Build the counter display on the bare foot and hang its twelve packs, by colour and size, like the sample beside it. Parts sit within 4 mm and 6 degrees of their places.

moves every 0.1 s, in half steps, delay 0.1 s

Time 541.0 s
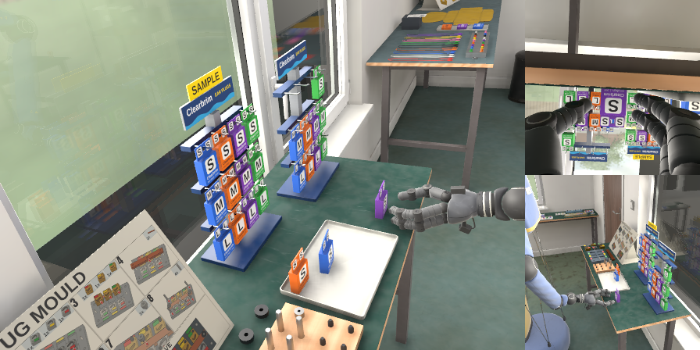C529 R574662477413521544454499411068t500454676i515544678m485544678e699554472

hold
hold
hold
hold
R481496508502496499500
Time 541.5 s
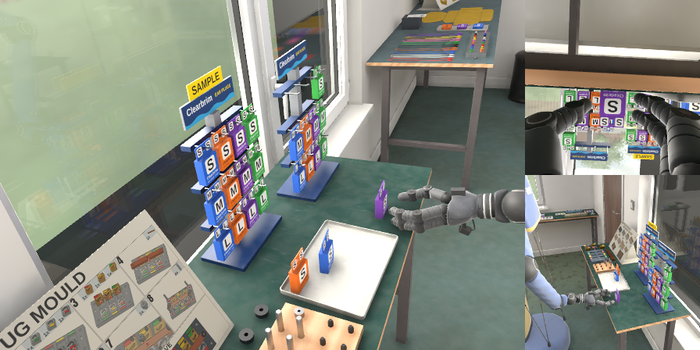C529 R574663476413521545454500411068t500454676i515544678m485544678e699556471

R464496519502492499500e479490512
R458496520500492500500e475492513
R465496516
R479496508
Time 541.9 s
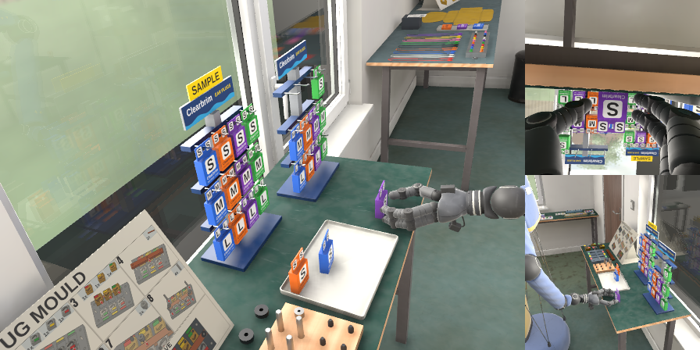C529 R568663480411521541458500409068t500454676i515544678m485544678e695555473

hold
hold
Rt500504500i500496500m500496500
Rt500505500i500495500m500495500
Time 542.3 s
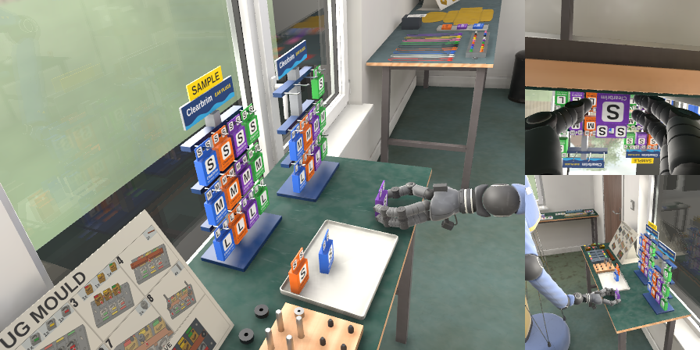C529 R565663481411521541458500409068t500454676i515544678m485544678e694555474

Ri500495500
Rt500505500i500495500m500495500
Rt500505500i500495500m500495500
Rt500505500i500495500m500495500
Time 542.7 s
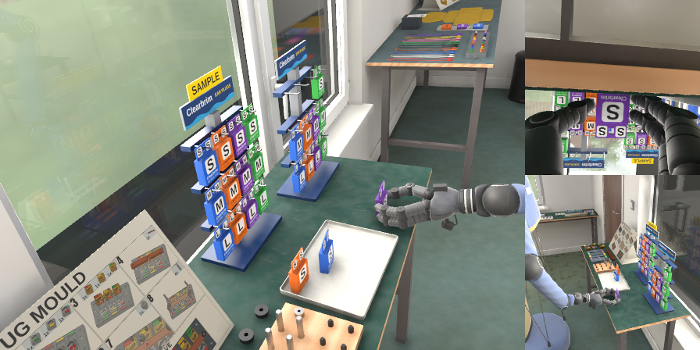C529 R565663481411521541458500409058t500459676i515539678m485539678e694555474

Rt500505500i500495500m500495500
Rt500501500i500499500m500499500
Rt500503499i500498499m500498499
Rt500507498i500496499m500496499
R500492500t500508498i500494499m500495499
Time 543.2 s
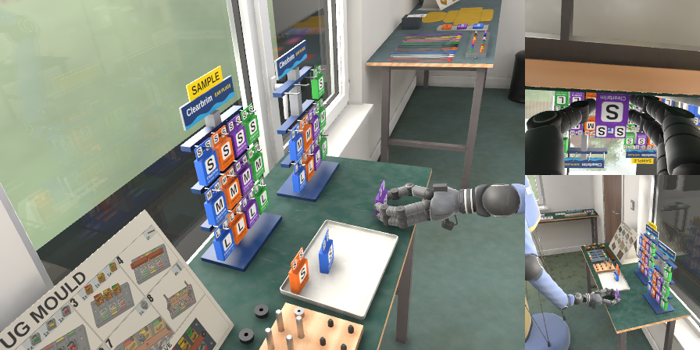C529 R565663481411521541458500409051t500463676i515536678m485536678e694555474

R494468509499502498500m500495499
R488440524498502494500t500507499i500494499m500494499
R479422542496502491500
R472418557493504487500e519414540
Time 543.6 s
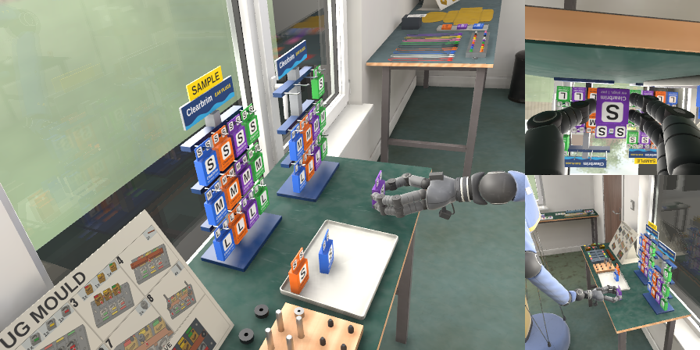C529 R563655485413524542457500410049t500464676i515536678m485536678e696549476

R468416562492504486500
R467416563492504486500
R468416562492506486500
R471416563491506484500
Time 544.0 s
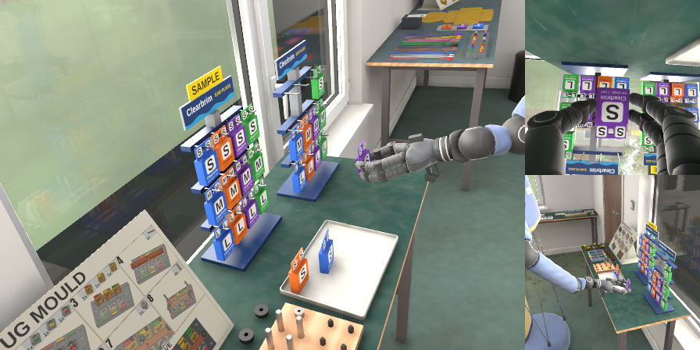C529 R556637499417535544453500412049t500464676i515536678m485535678e700532484

R470416564491504484500
R468416562492504486500e507430520
R467418561492504486500
R468416562492504486500
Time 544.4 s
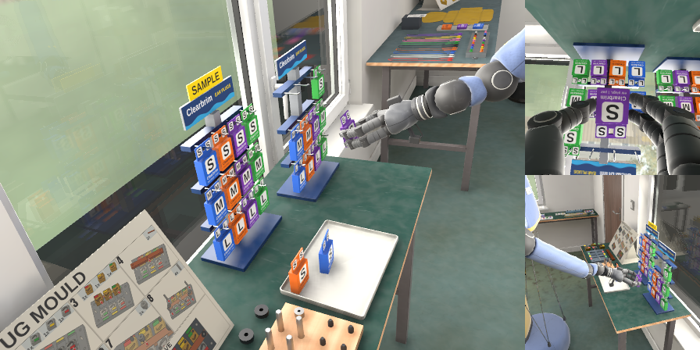C529 R550620514423545545449500414049t500464676i515536678m485535678e704517488

R468416562491504484500
R472418560493506483500
R475430550493504487500
R480446537495502489500
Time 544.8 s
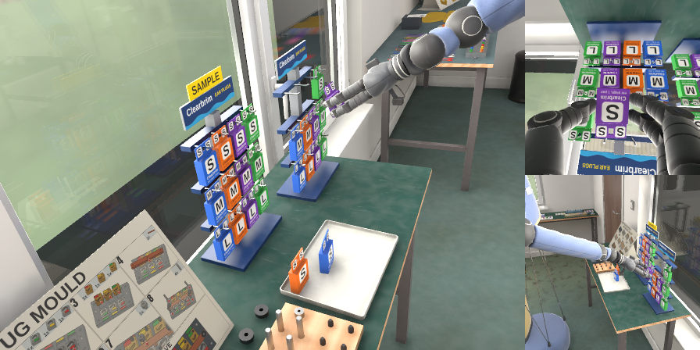C529 R543604527430556546446501416049t500464676i515536678m485535678e703506491

R490468520
hold
R500496497500502500500
hold
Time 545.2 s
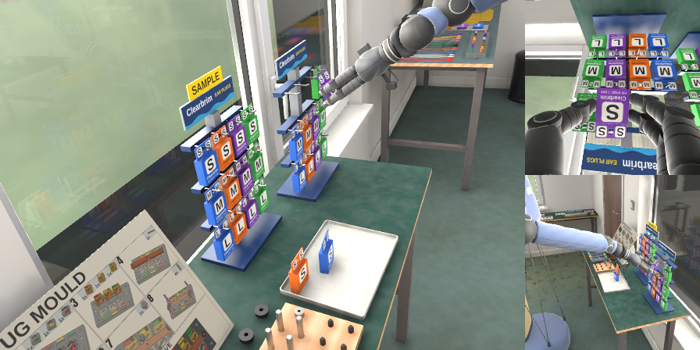C529 R541599532433559545445501416049t500464676i515536678m485535678e702503492

hold
hold
hold
R486494505498496501500
R474492512496492505500
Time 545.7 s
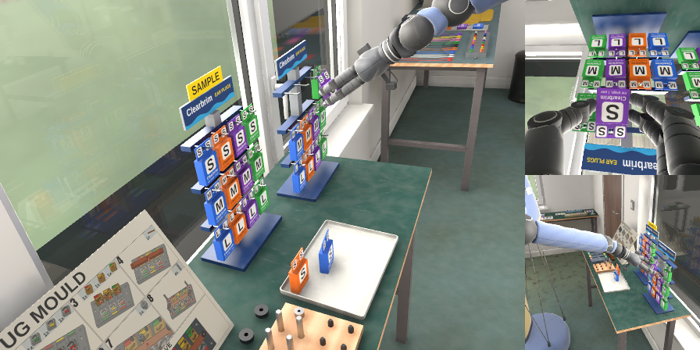C529 R541599532433559545445501416049t500464676i515536678m485535678e701503492

R474496512501494512500
R481504508508498514500e490516500
R486508505512498516500e487522499
R488508504513500518500
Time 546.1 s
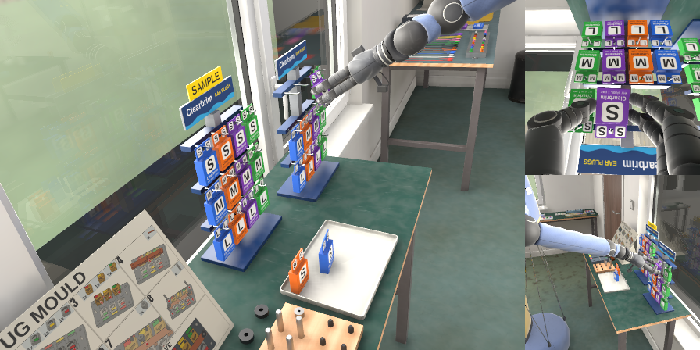C529 R535599535427552543448498414049t500464676i515536678m485535678e699505492

R493506500509500513500
hold
hold
R502496496
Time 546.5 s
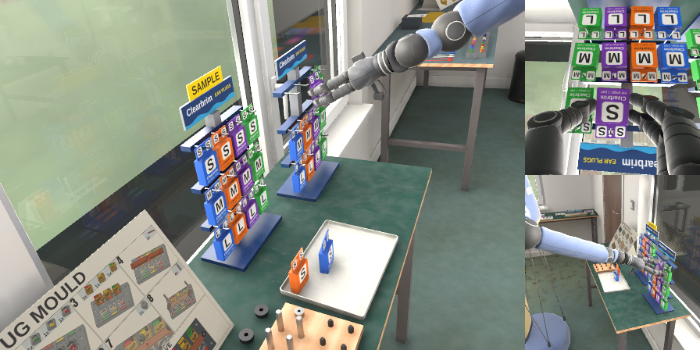C529 R533600535423545545449499414049t500464676i515536678m485535678e698509492

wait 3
Rt500504499i500497499m500497499
Rt500499500i500499500m500499500
Rt500498500i500502500m500502500
Rt500497500i500503500m500503500
Rt500497500i500504500m500504500
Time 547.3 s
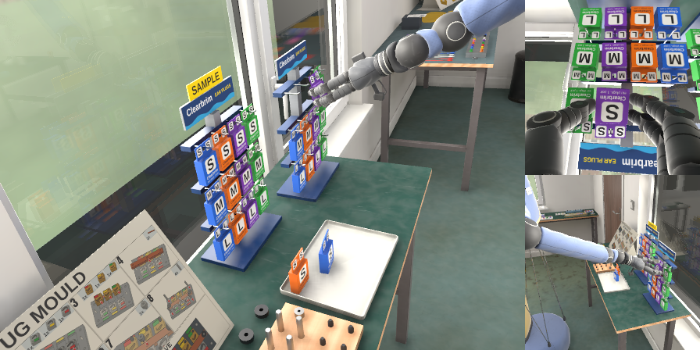C529 R534600535423545545449499414052t500462676i515536678m485536678e698509492

Rt500497500i500504500m500504500
hold
hold
R511496492t500499500
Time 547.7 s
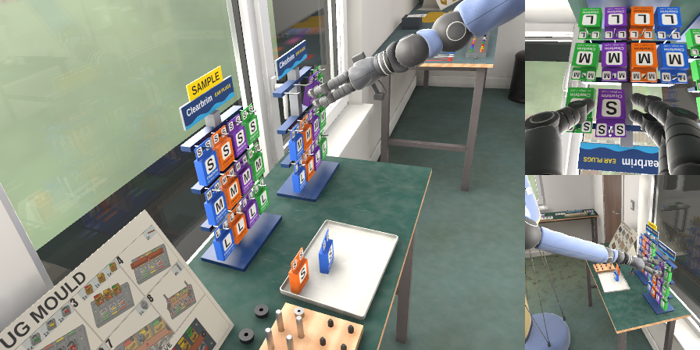C529 R534600535423545545449499414059t500459676i515540678m485540678e698509492

R530496481
R536492479504496499500t500508500i500492500m500492500
R522486486506492498500t500512500i500488500m500489500
R508484494508490497500t500512500i500488500m500489500
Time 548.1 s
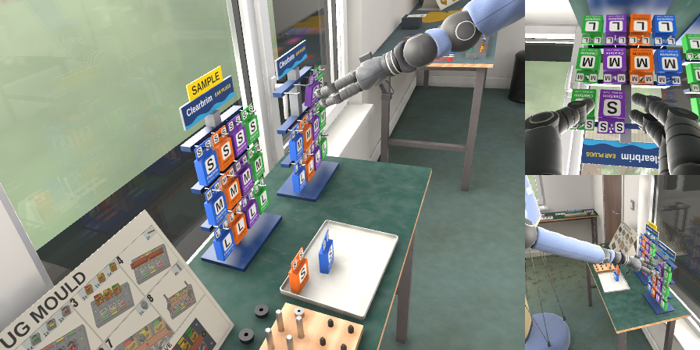C529 R539600533423544545450500414057t500460676i515539678m485539678e702507491

R500482500508490497500t500512500i500488500m500489500
R498482501508490497500t500511500i500488500m500489500
R498480501510490497500t500501500i500499500m500500501
R500478500510488497500t500503499i500497499m500497499
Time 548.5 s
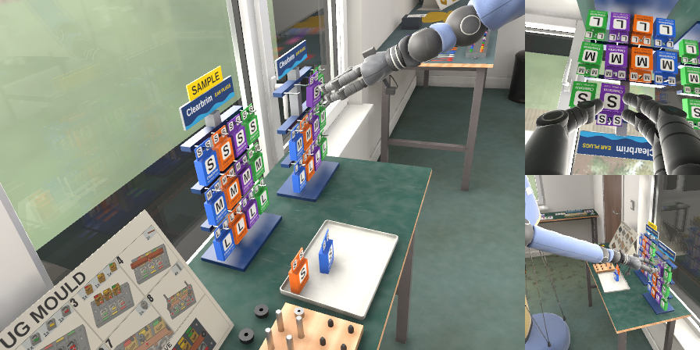C529 R539597533420544542456506410027t500475676i515524678m485525678e705505491

R500480500508488497500t500503500i500497500m500497500
R501480502508490497500m500495500
R498482501508490497500i500496501
R494484502508492497500i500499500m500499500
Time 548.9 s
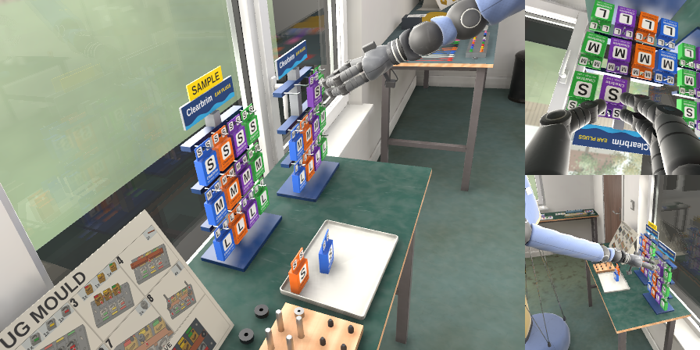C529 R539593534418543538464513408020t500479676i515521678m485522678e706503490

R486488505504494499500t500504499i500497499m500497499
R480492507t500501500i500498500m500499500
R480496507t500503499i500497499m500497499
R480496507t500498501i500501501m500499501
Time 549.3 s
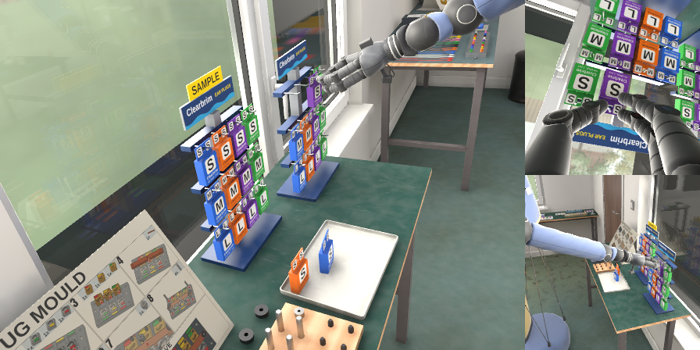C529 R536591535417543535469516406014t500482676i515518678m485519678e705503491

R480496507i500501500e477504506
R485496503e482500506
hold
hold
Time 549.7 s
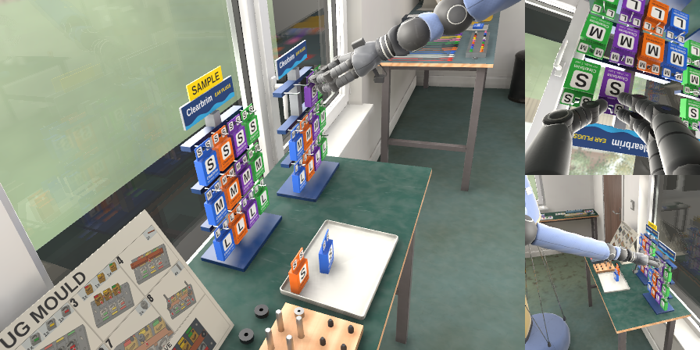C529 R532591537417543535469516406016t500480677i515518678m485519678e701504492

hold
hold
hold
hold
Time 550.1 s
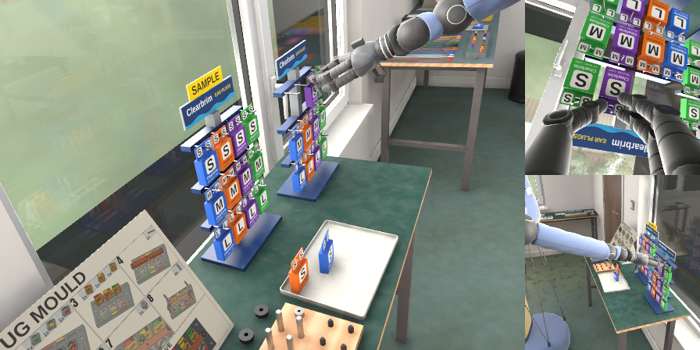C529 R532591537417543536468516407016t500480677i515518678m485519679e701504492

hold
hold
R500496497
hold
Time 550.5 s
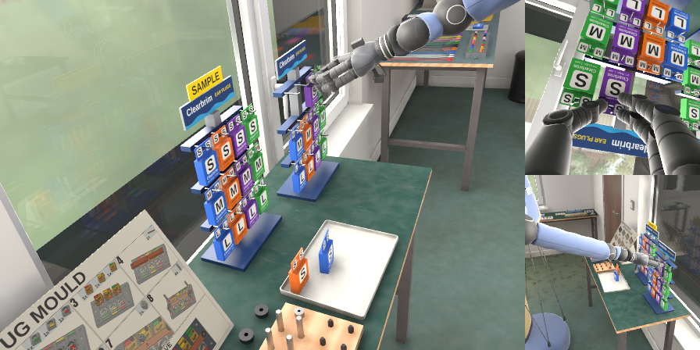C529 R532591537417543536468516407016t500480677i515518678m485519679e701504492

hold
hold
hold
hold
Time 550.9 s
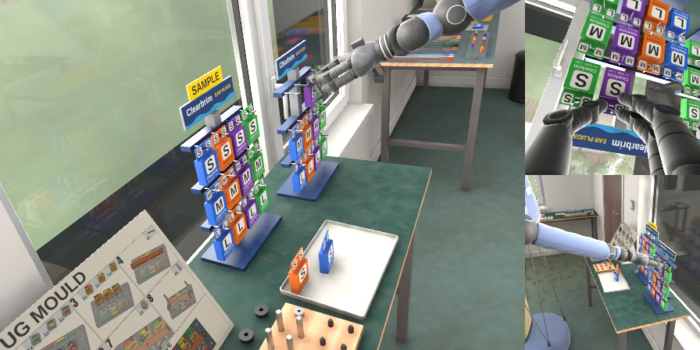C529 R532591537417543536468516407016t500480677i515518678m485519679e701504492

hold
R530496481t500496500i500504501m500504500
R557500459500498497500t500499500i500501501m500501500
R544510434503486488500i500501500
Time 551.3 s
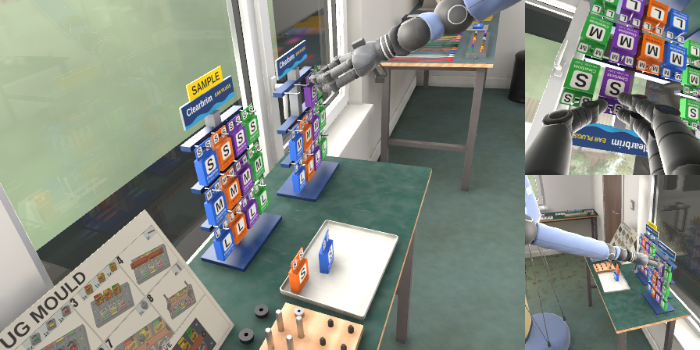C529 R535591536417543536468516407017t500479677i515519678m485519679e703503491

R511522416507472475500t500502500i500499500
R485532407508464467500
R474538406506462464500e457492516
R470536403505462462500e441490521
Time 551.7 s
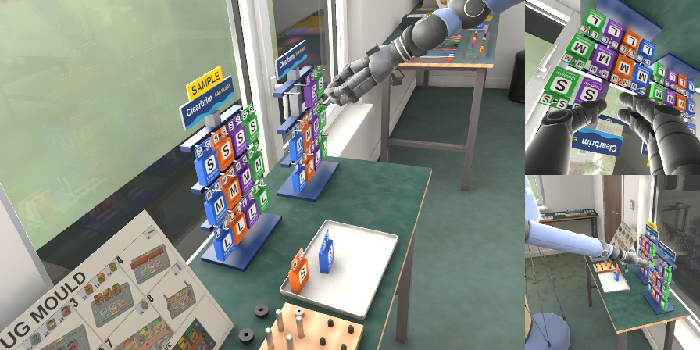C529 R540596519419554524488524404018t500479677i515519678m485520678e706500491

R471534402506460461500
R473534401506460461500
R473534401506460461500
R470534401508460460500e386494523
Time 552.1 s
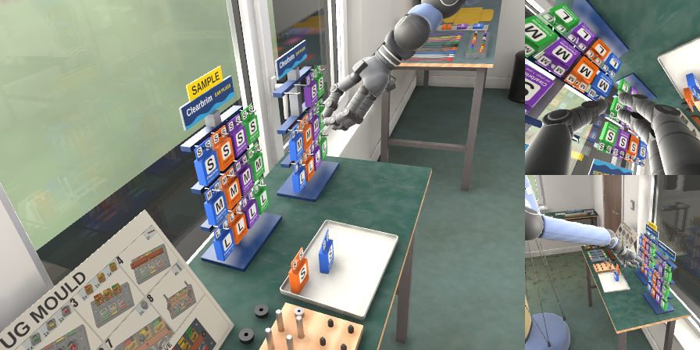C529 R534606498433574506522528407017t500480677i515519678m485520678e693499495

R470536401508462460500e369492520
R469536402506462461500
R470538401506462461500
R470536401507462463500
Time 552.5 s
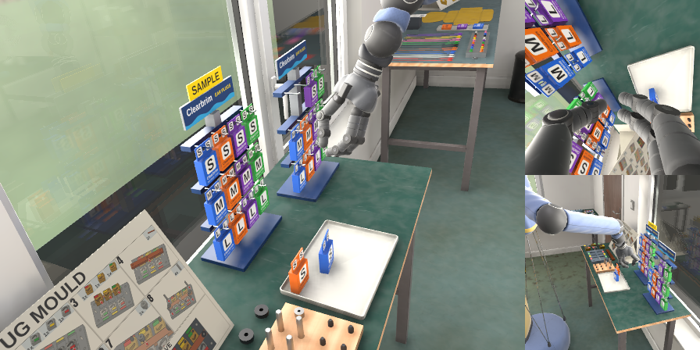C529 R529615477456589494555522419017t500480677i515519678m485520678e667499498

R470534403509462461500
R472532407507464463500
R472532409507466465500
R474534413508466467500
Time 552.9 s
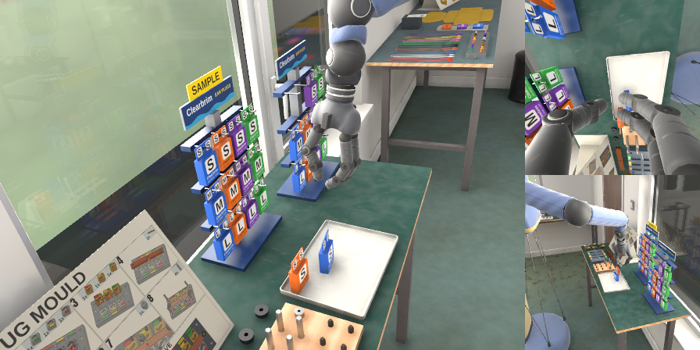C529 R524623457483598491579508439017t500480677i515519678m485520678e634499496

R474536413508468467500
R478540425506472471500
R486546451504482482500
R494542475501492492500
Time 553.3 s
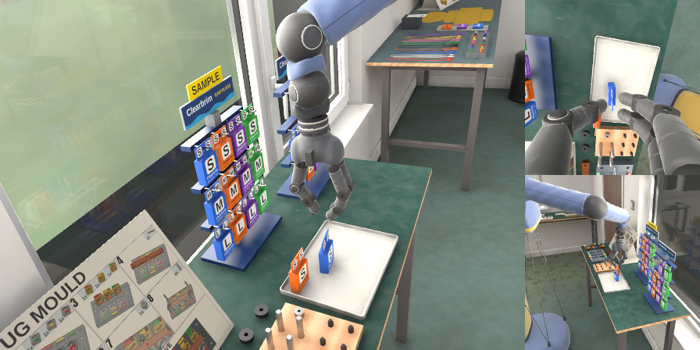C529 R520632440507600494591491459017t500480677i515519678m485520678e603502485

R499522491
hold
hold
hold
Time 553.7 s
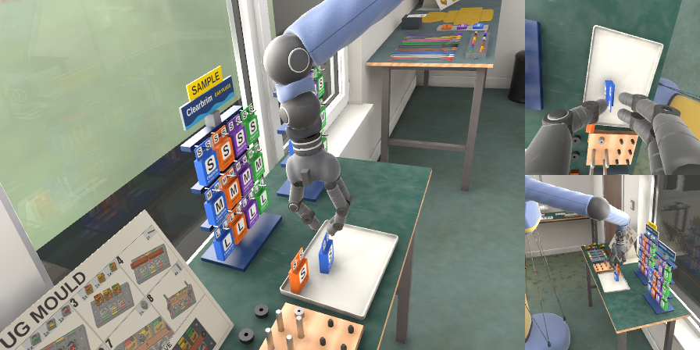C529 R519638437511599495592488462017t500480677i515519678m485520678e597506482

hold
hold
hold
hold
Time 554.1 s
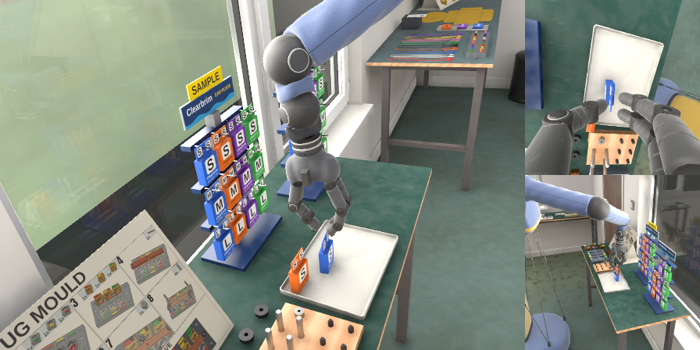C529 R519638437511599495592488462017t500480677i515519678m485520678e597506481

hold
R502518499
R502536499502500499500
R500542497
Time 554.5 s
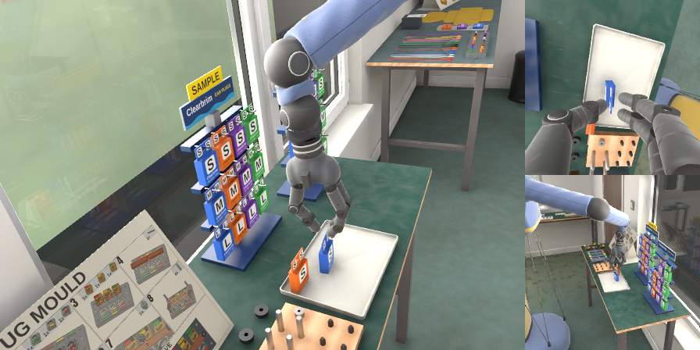C529 R519641437511599495592487462017t500480677i515519678m485520678e597507481

R499532498
R500518497
hold
hold
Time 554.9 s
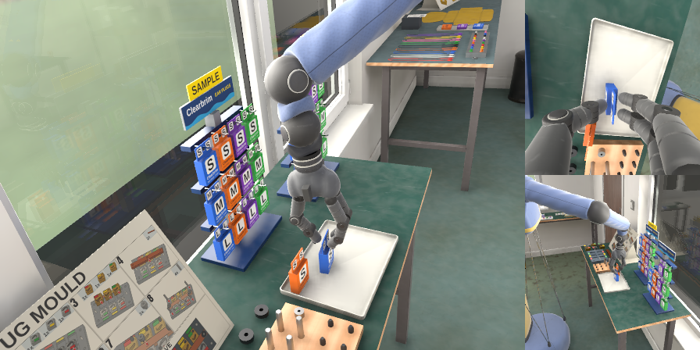C529 R519647437512599496592487462017t500480677i515519678m485520678e596511479

Rt500505500i500495500m500495500
Rt500506500i500494500m500494500
Rt500506500i500494500m500494500
Rt500506500i500494500m500494500
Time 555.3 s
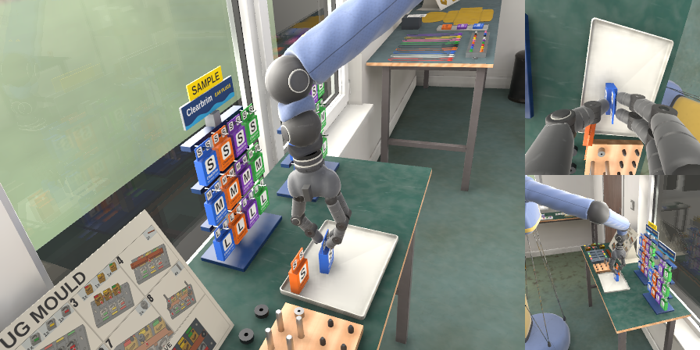C529 R519647437512599496592487462008t500484677i515515679m485515679e596511479

Rt500506500i500494500m500494500
Rt500505500i500494500m500494500
R500494497t500502499i500497499m500497499
R500480497t500505497i500496497m500496497
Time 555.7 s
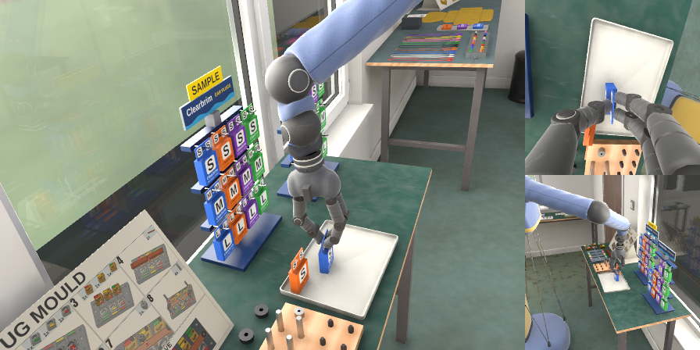C529 R519647437512599496592488462000t500489678i515510679m485511679e596511479

R500466497t500508495i500494496m500494496
R500460497t500508496m500495497
R502466499t500508497
R502478499i500494498m500495498
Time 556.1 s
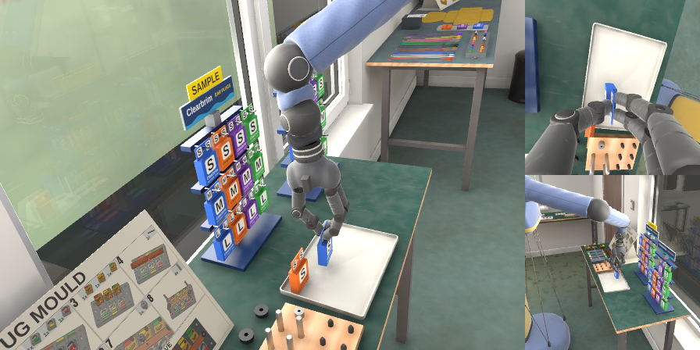C529 R519641437511599496592488462000t500489676i515510678m485510678e597508481

hold
hold
hold
R521498519
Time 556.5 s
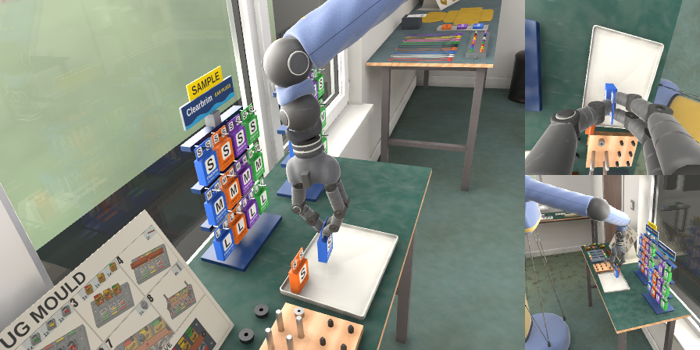C529 R519639437512599496592488462000t500490676i515510678m485510678e597507481

R544500544500502500500
R562500562
R568500567500504500500e572490532
R568500570500504500500e574486531
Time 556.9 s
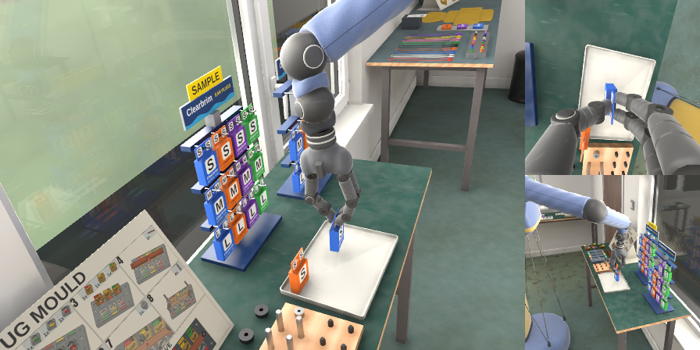C529 R529640448512599495591488461000t500490676i515510678m485510678e606506486

R565500566500504500500e570492526
R567500565499504498500e574496523
R566500568499504498500e572490522
R568500570500504500500
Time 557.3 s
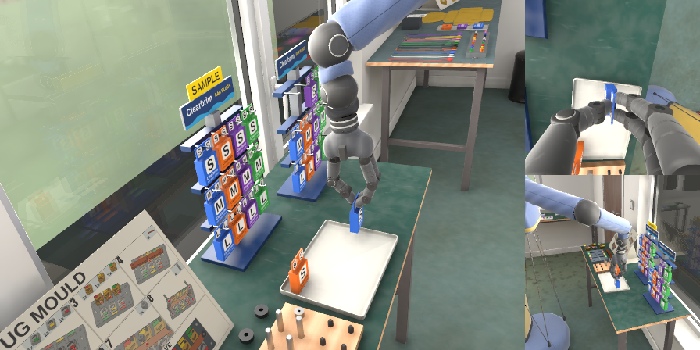C529 R543640463512599494590487458000t500490676i515510678m485510678e622503492

R568500570500504500500
R568500567500504500500
R563504563502504499500
R542520541
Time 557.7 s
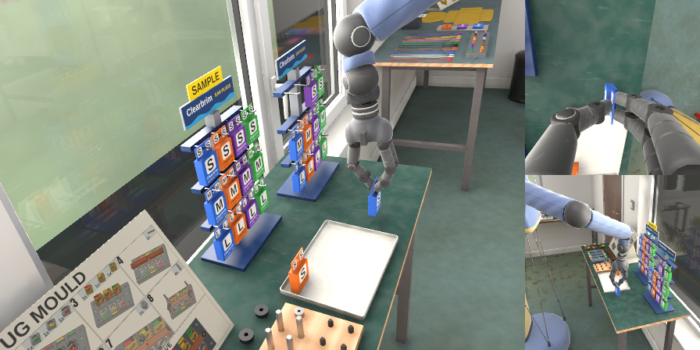C529 R558641479511599493589487456000t500490676i515510678m485510678e639501496

R519534516
R504534502e492516496
R499524498e492512496
Re496508498
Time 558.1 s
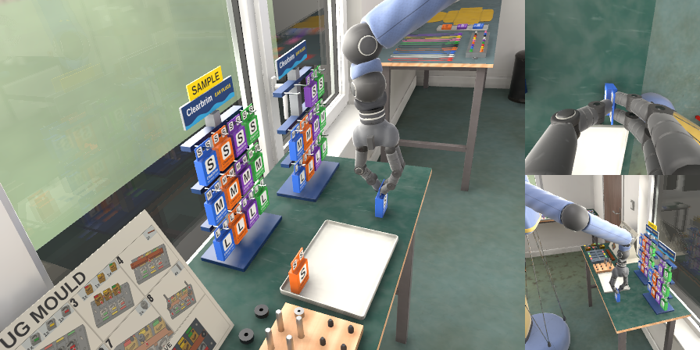C529 R562648484512599494588487455000t500490676i515510678m485510678e642504496

R503502498
hold
hold
R500498497
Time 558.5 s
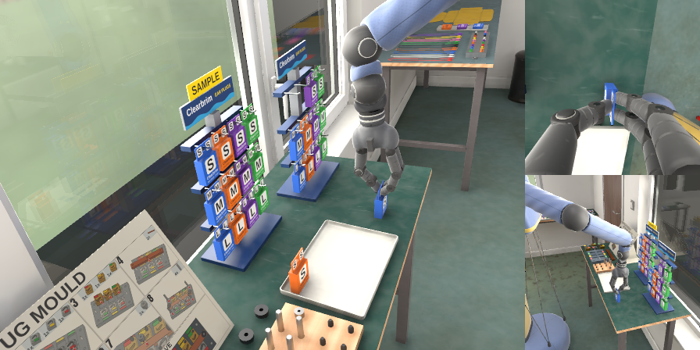C529 R562649483512599494588487455000t500490676i515510678m485510678e642504496

hold
hold
hold
R500496497i500492497m500495499
hold
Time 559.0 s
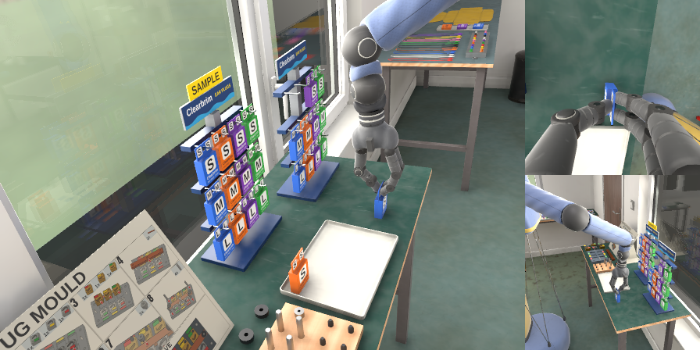C529 R562649483512599494588487455000t500490676i515510678m485510678e642504496

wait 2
Ri500493497
Rt500503499i500497499m500498499
Rt500499500i500501500m500501500
Rt500498500i500502500m500502500
Rt500497500i500503500m500503500
Rt500496500i500504500m500504500
Rt500494500i500505500m500505500
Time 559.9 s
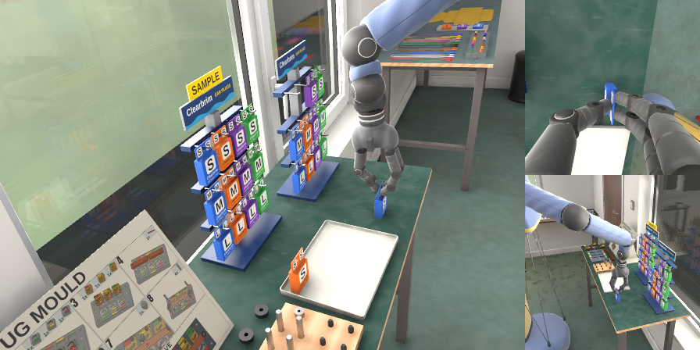C529 R562649483512599494588487455002t500487677i515512678m485512678e642504496

hold
hold
hold
hold
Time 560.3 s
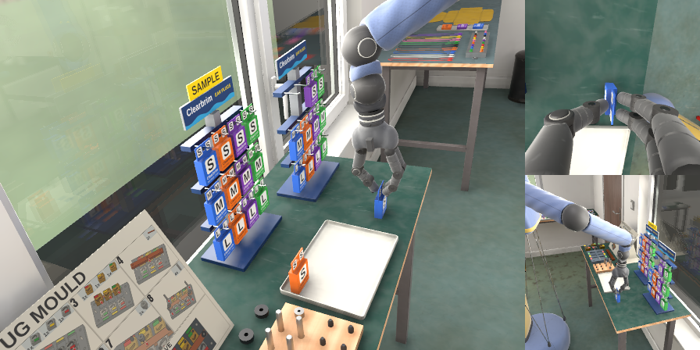C529 R562649483512599494588487455013t500482677i515517678m485517678e642504496

R503482498500502503500t500491500i500508500m500509500
R508456497497506507500t500483500i500517500m500517500
R517454493497516517500t500477500i500521500m500521500e574474511
R527476486494528529500t500480500i500521500m500520500e619484508
